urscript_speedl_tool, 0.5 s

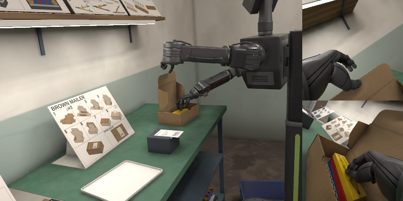R 138 460 1583, -41 89 -21, -87 -45 -19, 0, tips 13 45 100, 23 41 104, 4 44 101, -8 35 50, -18 34 46. L 76 216 1609, -17 83 53, 64 51 -58, 30, tips 12 -18 104, 20 -61 106, 5 -61 105, -9 -34 56, -18 -33 51. Base. Camera 517, -2 24 97, 100 9 0

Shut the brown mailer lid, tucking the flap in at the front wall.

speedl(in_tool([0.000, 0.000, 0.000, 0.00, 0.00, 0.00]), a=5) # right
rq_move(255) # right
set_thumb([0.000, 0.000, 0.000]) # right
set_index([-0.001, -0.002, 0.000]) # right
set_middle([0.000, 0.000, 0.000]) # right
set_ring([0.000, 0.000, 0.000]) # right
set_little([0.000, 0.000, 0.000]) # right
speedl(in_tool([-0.005, 0.032, 0.019, 0.00, 0.00, 0.00]), a=5) # left
rq_move(176) # left
set_thumb([0.000, -0.004, 0.000]) # left
set_index([0.000, 0.006, -0.002]) # left
set_middle([0.000, 0.005, -0.001]) # left
set_ring([0.000, 0.000, -0.002]) # left
set_little([-0.001, 0.000, -0.002]) # left
set_base([0.000, 0.000, 0.000])
